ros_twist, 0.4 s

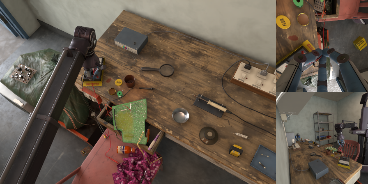R 448 799 143, -17 -20 -96, -96 -17 21, 0, tips 0 -7 148, 7 4 149, -5 4 148. Camera 631 169 1059, 2 47 -88, 97 -22 -10

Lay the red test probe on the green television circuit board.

twist: {linear: {x: -0.058, y: 0.052, z: -0.010}, angular: {x: 0.02, y: -0.29, z: -0.96}}
gripper: {position: 0.000}
thumb: {thumb_x: 0.000, thumb_y: 0.000, thumb_z: 0.000}
index: {index_x: 0.000, index_y: 0.000, index_z: 0.000}
middle: {middle_x: 0.000, middle_y: 0.000, middle_z: 0.000}
